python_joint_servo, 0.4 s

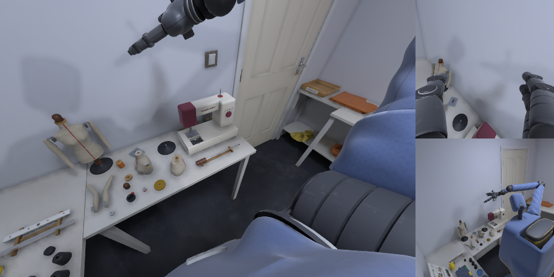R joints 153 58 -124 134 -34 -12 -150, 716 -141 1356, 79 51 -34, 60 -75 27, 152, tips 0 -92 177, 15 90 178, -15 90 178. Torso joints 611. Base. Camera 127 -45 1430, 64 -33 -70, -46 -89 0
arm.servo_j([2.667, 1.020, -2.157, 2.330, -0.589, -0.215, -2.618])
arm.gripper.move(0.152)
arm.move_thumb(0.000, -0.092, 0.177)
arm.move_index(0.015, 0.090, 0.178)
arm.move_middle(-0.015, 0.090, 0.178)
torso.move(0.611)
base.move(0.000, 0.000, 0.000)

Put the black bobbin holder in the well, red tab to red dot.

arm.servo_j([2.623, 1.010, -2.097, 2.335, -0.642, -0.208, -2.570])
arm.gripper.move(0.140)
arm.move_thumb(0.000, -0.080, 0.177)
arm.move_index(0.015, 0.078, 0.178)
arm.move_middle(-0.015, 0.078, 0.178)
torso.move(0.610)
